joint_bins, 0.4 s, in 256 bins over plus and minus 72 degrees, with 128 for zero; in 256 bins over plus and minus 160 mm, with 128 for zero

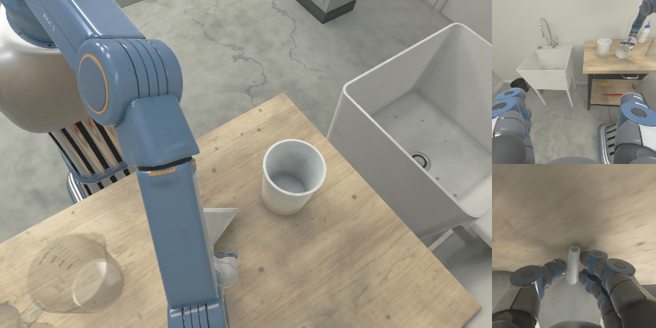R joints 82 65 -30 50 43 83 100, 47 -666 30, 29 43 -85, -84 54 -1, 14, tips 0 -20 116, 15 16 117, -15 17 118. L joints 13 19 -4 118 56 63 -48, 426 113 353, 15 -90 -41, -99 -14 -6, 115, tips 0 72 116, 15 -71 117, -15 -71 117. Torso joints 348. Camera -4 -803 695, 31 36 -88, 82 -57 5

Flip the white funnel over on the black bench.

122 118 125 143 126 119 125 60 128 122 128 128 136 128 128 134 128 128 128 128 128 128 128 128 255 128 128 128 128 128 128 128 128 128 128
